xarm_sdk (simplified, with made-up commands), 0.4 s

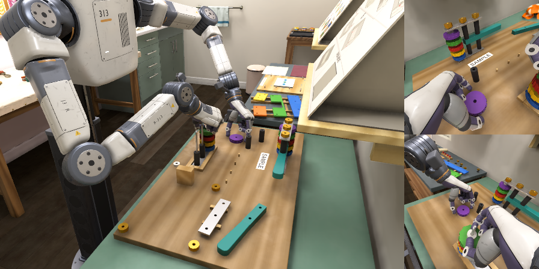R 371 117 105, -21 37 -91, 87 50 0, 8, tips 18 30 106, 18 62 108, 7 44 67, -10 42 59, -21 40 54. L 450 232 34, -12 -41 -91, -97 26 1, 42, tips 14 -8 124, 15 -86 126, 6 -43 74, -10 -41 66, -21 -39 59. Base. Camera 687 -747 567, -32 83 -46, 93 36 -1
right.set_servo_cartesian([371.3, 117.3, 105.3, -179.7, -25.0, 119.7])
right.set_gripper_position(67)
right.move_thumb(18.2, 30.4, 106.3)
right.move_index(18.3, 61.7, 108.1)
right.move_middle(6.6, 44.2, 66.7)
right.move_ring(-10.4, 41.7, 59.4)
right.move_little(-21.4, 40.1, 54.2)
left.set_servo_cartesian([450.2, 232.1, 34.2, 179.5, -25.0, -104.8])
left.set_gripper_position(371)
left.move_thumb(14.5, -7.7, 124.2)
left.move_index(14.6, -85.9, 125.6)
left.move_middle(6.4, -43.4, 74.3)
left.move_ring(-9.8, -40.7, 66.2)
left.move_little(-21.1, -39.4, 59.3)
base.move(0.0, 0.0, 0.0)

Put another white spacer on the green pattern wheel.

right.set_servo_cartesian([371.2, 117.4, 105.4, -179.7, -25.1, 119.6])
right.set_gripper_position(80)
right.move_thumb(18.2, 28.4, 106.4)
right.move_index(18.3, 63.7, 108.1)
right.move_middle(6.6, 44.3, 66.7)
right.move_ring(-10.6, 41.9, 59.1)
right.move_little(-21.0, 40.0, 54.2)
left.set_servo_cartesian([450.2, 232.1, 34.3, 179.4, -25.0, -104.8])
left.set_gripper_position(311)
left.move_thumb(14.5, -12.7, 124.2)
left.move_index(14.6, -81.9, 125.6)
left.move_middle(6.4, -43.4, 74.4)
left.move_ring(-9.8, -40.7, 66.3)
left.move_little(-20.8, -39.4, 59.4)
base.move(0.0, 0.1, 0.0)
